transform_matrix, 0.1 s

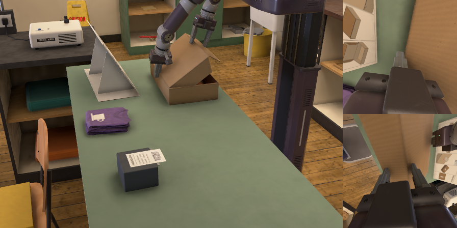R 364 -45 201, 30 0 -95, 95 2 30, 60. L 574 -20 73, 16 -27 -95, -99 -2 -16, 0. Base. Camera 910 1769 815, -20 -86 -47, -97 23 -1
right matrix: -0.024 0.954 0.298 0.364 1.000 0.024 0.005 -0.045 -0.002 0.298 -0.954 0.201; gripper: 0.060
left matrix: -0.023 -0.986 0.164 0.574 -0.963 -0.022 -0.269 -0.020 0.269 -0.164 -0.949 0.073; gripper: 0.000
base: 0.000 0.000 0.000

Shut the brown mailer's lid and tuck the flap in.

right matrix: -0.024 0.945 0.326 0.366 1.000 0.023 0.006 -0.044 -0.002 0.326 -0.945 0.195
left matrix: -0.023 -0.986 0.163 0.574 -0.963 -0.022 -0.269 -0.021 0.269 -0.163 -0.949 0.073
